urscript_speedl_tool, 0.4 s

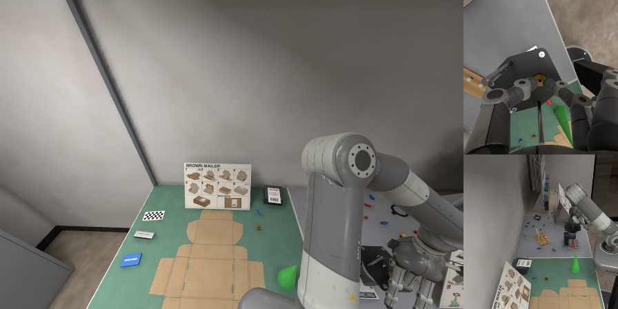R 572 662 168, 5 99 -10, -55 -6 -83, 9, tips 0 -18 175, 30 114 166, 0 14 176, -30 113 167. Base. Camera 904, 0 62 79, 100 0 0

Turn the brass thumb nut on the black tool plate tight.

speedl(in_tool([0.001, 0.001, -0.027, 0.00, 0.00, 0.06]), a=5)
rq_move(233)
set_thumb([0.000, -0.021, 0.006])
set_index([0.000, 0.031, -0.024])
set_middle([0.000, 0.030, 0.011])
set_ring([0.000, 0.027, -0.021])
set_base([0.000, 0.000, 0.000])
